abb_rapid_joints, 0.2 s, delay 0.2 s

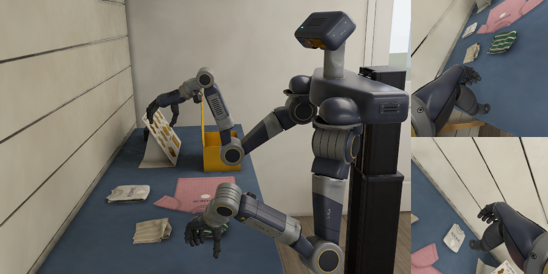R joints 1 62 -4 97 -4 -104 -16, 597 -216 366, 32 -26 -91, 94 19 28, 60, tips 15 9 124, 21 84 125, 4 84 125, -13 84 122, -28 87 109. L joints 51 23 -39 106 51 -99 -48, 435 201 92, 3 -5 -100, -57 82 -5, 65, tips 15 -7 124, 21 -86 125, 4 -87 125, -13 -87 122, -28 -89 109. Torso joints 578. Base. Camera 403 1216 728, 2 -96 -29, -100 -1 -4
T_ROB_R: MoveAbsJ [1.2,62.3,-4.1,97.2,-4.4,-103.9,-15.7], vmax, fine, tool0;
T_ROB_R: g_MoveTo 59.8;
T_ROB_R: Set_thumb [15.2,9.3,124.3];
T_ROB_R: Set_index [21.1,84.2,125.0];
T_ROB_R: Set_middle [3.9,84.0,125.0];
T_ROB_R: Set_ring [-12.7,84.2,121.9];
T_ROB_R: Set_little [-28.0,86.6,109.3];
T_ROB_L: MoveAbsJ [51.1,22.6,-39.1,106.0,51.4,-98.5,-47.7], vmax, fine, tool0;
T_ROB_L: g_MoveTo 64.7;
T_ROB_L: Set_thumb [14.8,-6.6,124.1];
T_ROB_L: Set_index [21.2,-86.0,125.0];
T_ROB_L: Set_middle [4.4,-86.7,125.3];
T_ROB_L: Set_ring [-12.6,-86.6,121.7];
T_ROB_L: Set_little [-27.8,-88.8,109.0];
Set_torso [578.1];
Set_base [0.0,0.0,0.0];

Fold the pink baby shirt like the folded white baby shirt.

T_ROB_R: MoveAbsJ [14.1,60.1,-24.5,97.4,9.3,-98.2,3.4], vmax, fine, tool0;
T_ROB_R: g_MoveTo 60.1;
T_ROB_R: Set_thumb [15.4,9.4,124.3];
T_ROB_R: Set_index [21.1,83.8,125.0];
T_ROB_R: Set_middle [4.0,84.2,125.1];
T_ROB_R: Set_ring [-12.7,84.4,122.0];
T_ROB_L: MoveAbsJ [51.1,22.7,-39.1,106.0,51.4,-98.6,-47.5], vmax, fine, tool0;
T_ROB_L: g_MoveTo 64.3;
T_ROB_L: Set_thumb [14.7,-6.6,124.1];
T_ROB_L: Set_index [21.2,-85.8,125.0];
T_ROB_L: Set_middle [4.4,-86.5,125.2];
T_ROB_L: Set_ring [-12.6,-86.4,121.7];
Set_torso [577.3];
Set_base [0.0,-0.1,0.0];
